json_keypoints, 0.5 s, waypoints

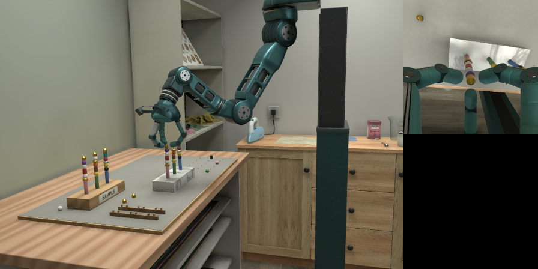R 418 346 157, 6 -7 -100, -37 -93 4, 25, tips 0 -21 136, 18 10 136, -18 11 136. Base. Camera -104 1545 405, 31 -94 -16, -95 -31 -3
{"arm": {"points": [410.5, 354.3, 276.2, 426.5, 367.4, 155.8, 409.9, 325.2, 157.5], "thumb": [0.0, -21.0, 136.2], "index": [18.2, 10.5, 136.4], "middle": [-18.2, 10.5, 136.1]}, "base": [0.0, 0.0, 0.000]}

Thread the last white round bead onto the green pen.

{"arm": {"points": [410.3, 354.3, 297.8, 426.2, 367.5, 177.4, 409.5, 325.1, 179.2], "thumb": [0.0, -20.5, 136.2], "index": [18.6, 10.3, 136.6], "middle": [-18.7, 10.3, 136.3]}}
